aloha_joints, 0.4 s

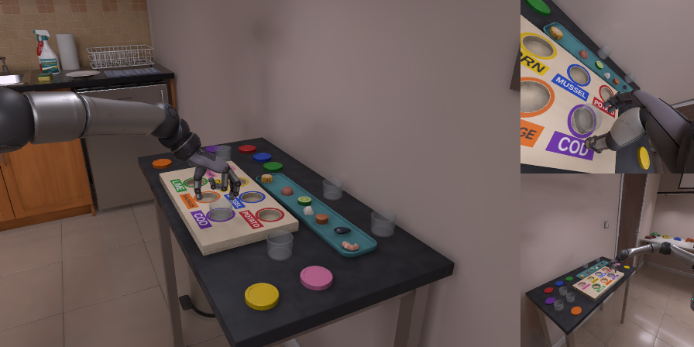R joints 106 21 58 64 80 56 -109, 679 -115 942, 0 1 -100, 94 -34 0, 58, tips 13 4 105, 20 74 105, 5 74 105, -9 33 55. Torso joints 757. Base. Camera 437 -885 1336, 38 84 -40, 91 -42 -2
[1.846, 0.363, 1.006, 1.110, 1.395, 0.981, -1.910, 0.72, 0.013, 0.004, 0.105, 0.020, 0.074, 0.105, 0.005, 0.074, 0.105, -0.009, 0.033, 0.055, 0.757, 0.000, 0.000, 0.000]

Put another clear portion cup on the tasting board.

[2.042, 0.492, 0.954, 1.668, 1.296, 1.278, -1.318, 0.72, 0.013, 0.003, 0.105, 0.020, 0.075, 0.105, 0.005, 0.075, 0.105, -0.009, 0.033, 0.056, 0.758, 0.000, 0.000, 0.000]
